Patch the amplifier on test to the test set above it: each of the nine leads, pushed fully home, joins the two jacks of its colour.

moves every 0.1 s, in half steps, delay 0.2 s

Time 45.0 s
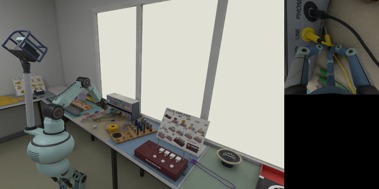C518 R417708685551579534435562456010t500475646i507500642m492499642e360590618

hold
hold
hold
hold
hold
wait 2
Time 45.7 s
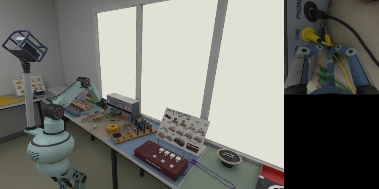C518 R417708685551579534435562456010t500475646i507500642m492499642e360590618

hold
hold
hold
hold
hold
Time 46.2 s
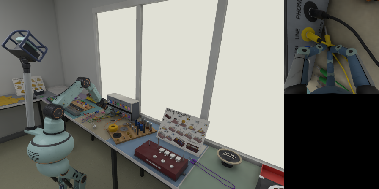C518 R417708685551579534435562456010t500475646i507500642m492499642e360590618

hold
hold
hold
hold
hold
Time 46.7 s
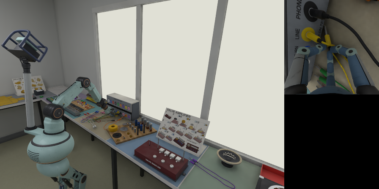C518 R417708685551579534435562456010t500475646i507500642m492499642e360590618

hold
hold
hold
hold
hold
